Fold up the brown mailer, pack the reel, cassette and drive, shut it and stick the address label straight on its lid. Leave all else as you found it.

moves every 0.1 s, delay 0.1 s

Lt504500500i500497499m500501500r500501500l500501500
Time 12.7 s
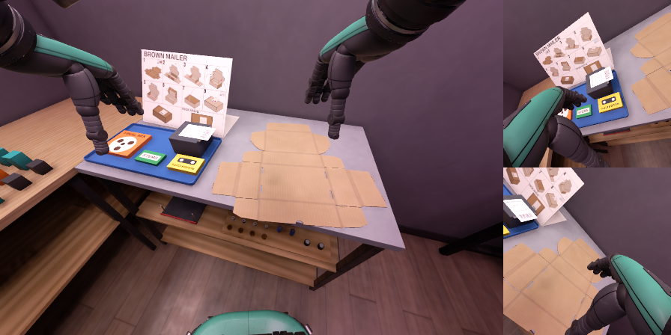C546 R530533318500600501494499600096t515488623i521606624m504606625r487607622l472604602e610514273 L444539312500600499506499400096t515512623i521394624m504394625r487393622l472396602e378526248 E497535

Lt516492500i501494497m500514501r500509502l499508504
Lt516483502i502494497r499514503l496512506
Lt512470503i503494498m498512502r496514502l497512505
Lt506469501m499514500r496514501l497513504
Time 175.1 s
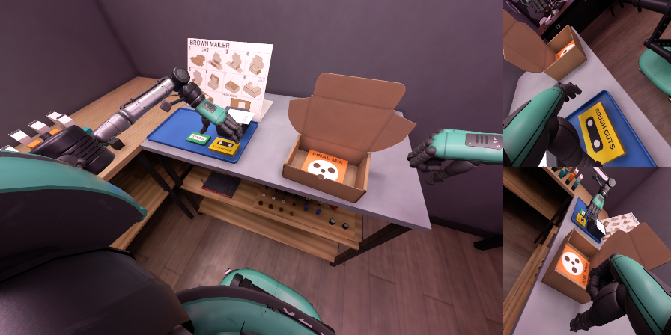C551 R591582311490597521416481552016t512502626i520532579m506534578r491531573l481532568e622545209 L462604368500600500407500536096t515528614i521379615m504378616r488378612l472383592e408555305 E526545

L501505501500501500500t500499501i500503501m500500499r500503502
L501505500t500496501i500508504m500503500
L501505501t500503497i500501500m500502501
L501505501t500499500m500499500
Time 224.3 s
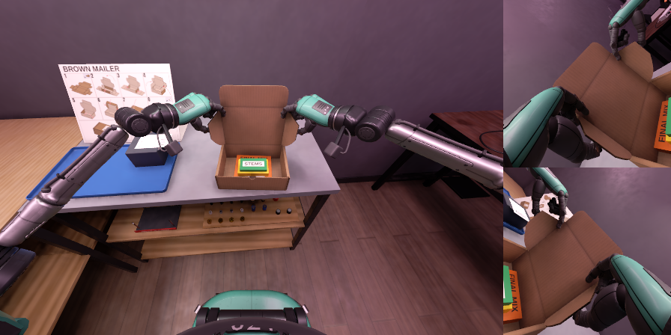C549 R529573362471578556434442548031t514515624i515579625m506543574r490540566l479539560e617551263 L471574362528578556435558451031t515486625i515422626m506457575r490460566l478460560e395573258 E500541

R485503496507516508500t504500500e477554489 L516505495506485492500
R479502497510510505500e474548493 L522504496509491495500
R479502499511503500500 L523503497510498500500
R494501501507499498500 L507502500507501502500i500501500
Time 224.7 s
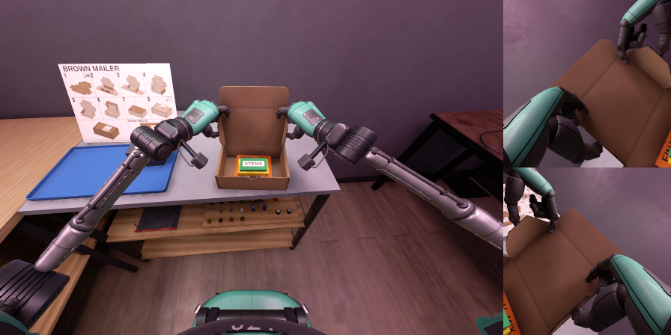C549 R523573360475570567450432553032t516514624i515579625m506543574r490540566l479539560e610570259 L477575360525571566451568446033t515486625i515420625m506457575r490460566l478460560e405586252 E500541

R515500502 L486500502503502502500i500501500
R527499501500498499500 L473499502500503501500
R526500497t500501500 L473495500498503501500t501498499
R511500484502502497500 L481478495495503500500
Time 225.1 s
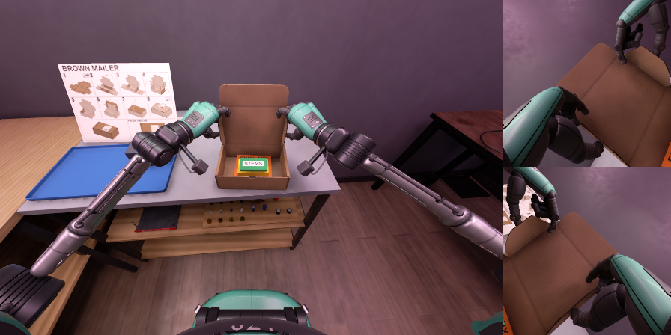C549 R526573360475567570448430548032t518514624i515579625m506543574r490540566l479539560e612569256 L475575360525567570447570452033t517486625i515421625m506457575r490460566l478460560e401584250 E500541

R493501471505507496500t499501500 L492459491492503500500t499499499
R482501475510511498500t499501500 L501451491487503499500t498500500
R479501488514514501500 L507454494484501499500t498501501
R479503499515515502500t498500500e442559481 L514462500482498499500
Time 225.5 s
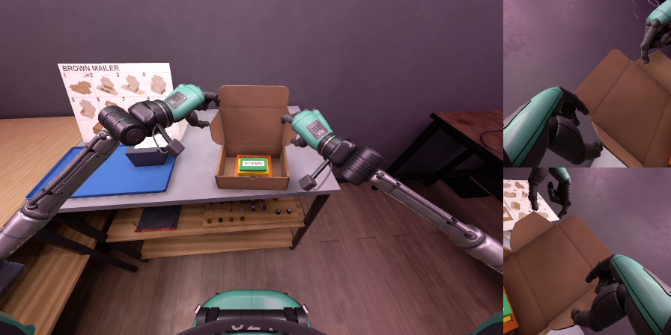C549 R526573352483562577448428546031t517515624i515579625m506543574r490540566l479539560e610576249 L470562357528574561446565446031t516485624i515421625m506457575r490460566l478460560e393573255 E500541

R479503503514515503500e435551481 L520469504482496499500
R474501509511513502500 L524475507482496499500
R467499514509510502500 L527479509482497500500
R463496522 L530486513482500501500
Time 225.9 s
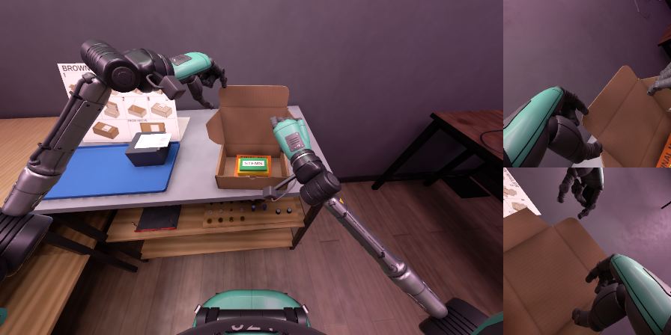C549 R517574353497546589460418541031t515515624i515579625m506543574r490540566l479539560e585597241 L478549357528587541449550430032t515486625i515421625m506457575r490460566l478460560e401566272 E500541

R465496527502502500500 L532493517482502502500
R479496520 L532502523485503503500
R492498508 L528510525489503503500
L517517515
